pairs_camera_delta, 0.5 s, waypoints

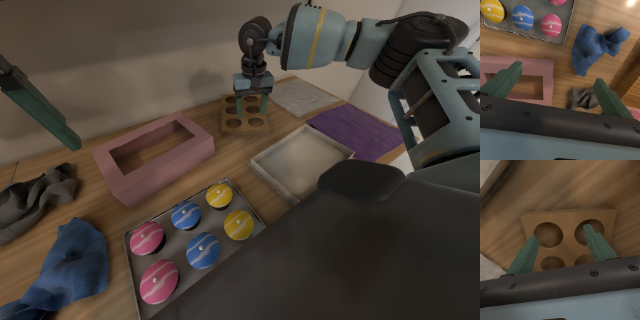R 37 -164 546, 0 64 77, -97 17 -15, 70. L -248 1 164, 0 64 77, -82 44 -37, 110. Base. Head -35 50. Camera 397, 0 -64 -77

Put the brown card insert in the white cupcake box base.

R: position x=-27 y=-64 z=+93 rotation rx=+0.0 ry=+5.4 rz=+6.8 | L: position x=+0 y=+0 z=+0
